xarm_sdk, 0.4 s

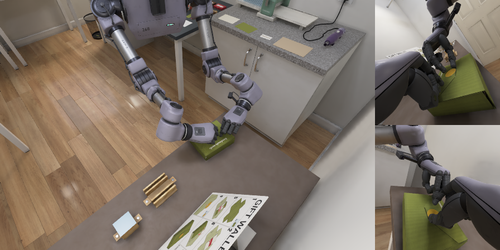R 609 49 59, -14 43 -89, 33 87 37, 12, tips 17 28 125, 22 66 126, 5 44 74, -11 40 66, -27 38 60. L 618 104 48, 29 -45 -85, -45 71 -53, 0, tips 21 -44 80, 21 -49 125, 5 -44 75, -11 -40 66, -27 -37 60. Base. Camera 1057 -207 765, -59 20 -78, 35 94 -2
right.set_servo_cartesian([609.2, 49.2, 59.3, 157.6, -15.4, 165.5])
right.set_gripper_position(106)
right.move_thumb(16.5, 27.6, 124.6)
right.move_index(22.1, 65.6, 125.6)
right.move_middle(5.0, 43.6, 74.2)
right.move_ring(-11.3, 40.1, 66.1)
right.move_little(-27.1, 37.9, 60.0)
left.set_servo_cartesian([618.2, 104.1, 48.1, -147.7, 0.2, -147.4])
left.set_gripper_position(0)
left.move_thumb(20.8, -44.0, 80.2)
left.move_index(20.6, -49.0, 125.1)
left.move_middle(5.0, -43.7, 74.6)
left.move_ring(-11.3, -39.9, 66.1)
left.move_little(-26.9, -37.1, 60.1)
base.move(0.0, 0.0, 0.0)

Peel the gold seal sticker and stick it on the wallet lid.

right.set_servo_cartesian([610.3, 53.3, 55.4, 157.4, -15.5, 165.6])
right.set_gripper_position(109)
right.move_thumb(14.1, 26.8, 124.6)
right.move_index(22.0, 65.8, 125.6)
right.move_middle(5.0, 43.6, 75.0)
right.move_ring(-11.3, 40.1, 65.4)
left.set_servo_cartesian([617.9, 104.5, 47.8, -147.8, 0.2, -147.4])
left.move_thumb(21.4, -43.9, 80.8)
left.move_index(20.6, -54.0, 126.1)
left.move_middle(5.0, -43.4, 74.8)
left.move_ring(-11.0, -39.9, 66.5)
left.move_little(-26.8, -37.1, 60.3)
base.move(0.0, 0.1, 0.0)
